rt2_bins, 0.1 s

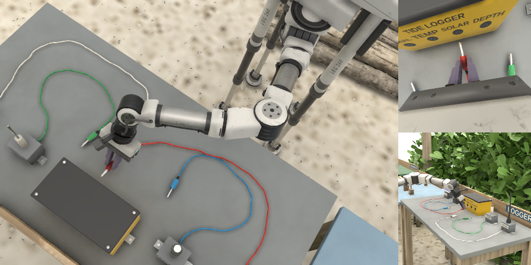R 902 -197 58, 47 3 -88, 6 -100 0, 14. Base. Camera 1099 118 1236, -35 -14 -93, -61 78 11

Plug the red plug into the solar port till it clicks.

0 129 128 128 128 134 128 255 128 128 128
